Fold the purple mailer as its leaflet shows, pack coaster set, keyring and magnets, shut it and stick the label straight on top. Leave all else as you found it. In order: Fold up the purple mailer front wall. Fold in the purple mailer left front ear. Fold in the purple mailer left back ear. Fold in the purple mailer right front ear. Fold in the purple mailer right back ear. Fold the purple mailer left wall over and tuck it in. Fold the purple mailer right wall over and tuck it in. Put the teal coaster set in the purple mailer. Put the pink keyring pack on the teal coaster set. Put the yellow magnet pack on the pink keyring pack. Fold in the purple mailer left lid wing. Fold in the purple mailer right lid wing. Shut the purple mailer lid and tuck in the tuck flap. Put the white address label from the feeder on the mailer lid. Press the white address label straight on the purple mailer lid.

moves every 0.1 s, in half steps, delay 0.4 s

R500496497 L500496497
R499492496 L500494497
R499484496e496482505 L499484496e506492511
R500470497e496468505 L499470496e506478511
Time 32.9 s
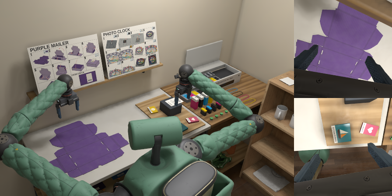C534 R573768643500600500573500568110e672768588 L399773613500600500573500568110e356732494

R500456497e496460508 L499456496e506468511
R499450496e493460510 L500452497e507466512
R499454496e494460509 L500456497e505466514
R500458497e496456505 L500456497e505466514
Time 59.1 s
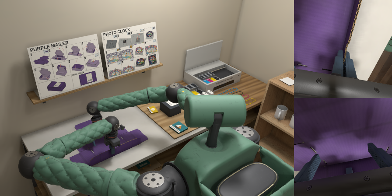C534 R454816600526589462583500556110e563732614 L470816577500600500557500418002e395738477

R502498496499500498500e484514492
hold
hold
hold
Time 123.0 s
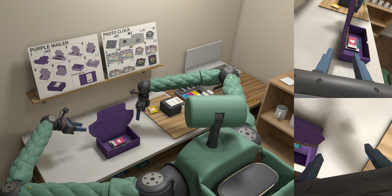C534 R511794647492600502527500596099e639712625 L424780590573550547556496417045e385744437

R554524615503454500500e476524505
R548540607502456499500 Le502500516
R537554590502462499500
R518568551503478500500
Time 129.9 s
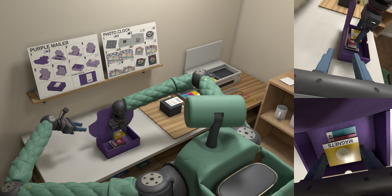C534 R473804601495600507583500556073e596715624 L424780590573550547556496417045e385743437

R504556499e480536497
R503528500
R503510500
R504504499500500500518
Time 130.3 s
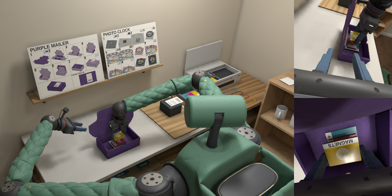C534 R473811601495600507583500556073e594720624 L424780590573550547556496417045e385743437

hold
R502500499
hold
hold
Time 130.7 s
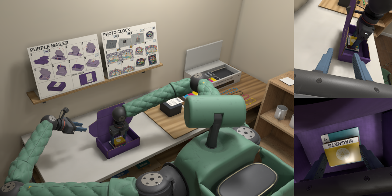C534 R473816601495600507583500556073e594721624 L425780590573549547556496417045e385743437

hold
hold
hold
R504496499
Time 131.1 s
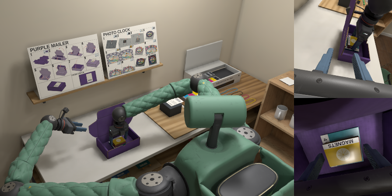C534 R473816601495600507583500556091e594722624 L424780590573549547556496417045e385743437

R504494499
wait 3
R504470499
R504440499500496500471
R507410500498472504500e517468502
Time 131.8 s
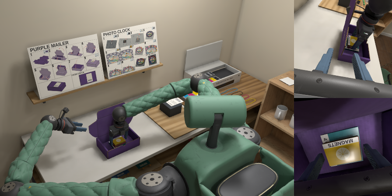C534 R473816601495600507583500556091e594722624 L424780590573550547556496417045e385743437

R512390496493444508460e539462506
R516372498492426513460e552466506
R516374501492420516460e551478504 L510498503
R507366512492414519467e544482502 L537506520504500499500
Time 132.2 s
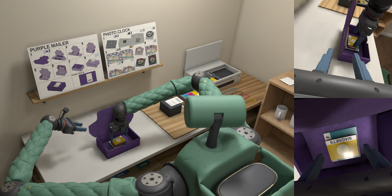C534 R474805601494600506578501563083e597716625 L424780590573549547556496417045e385743437

R496370525491416522477e528494501 L567510540509498496491
R483378540491418522500e506504501 L582516553510498490500
R472390553492418523500e480512500 L582516556510498487489
R457422562494420525500e454528499 L564514542509500488500
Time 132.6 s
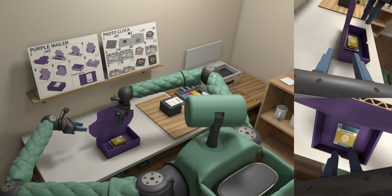C534 R476777602482598493528512595010e610708626 L428781591573549548556497417045e385744438

R443456570498422527500e430540497 L537504522505500494500
R444490562500438523500 L518498507503500498474
R462522543500468513500 L510498500
R482546526
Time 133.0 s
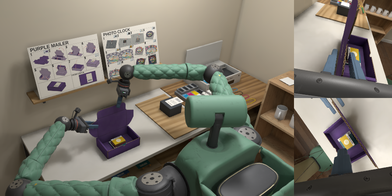C534 R470754613476593473465517592000e610709626 L444785602576539551557498418026e388752448

R497554510
R514544485503502500500e500526500
R532522459504504502500e522512503
R539508448509506506500e538504504
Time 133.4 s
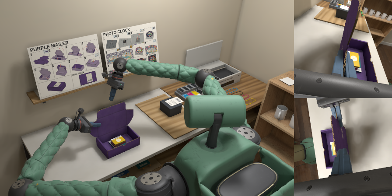C534 R461757624475590465439513578000e601717625 L446785604577538552556499417003e389753449

R535512456516508511500
R526522465521512514500 L500496500499498498500
R521534474527516520500
R517542482533518520500
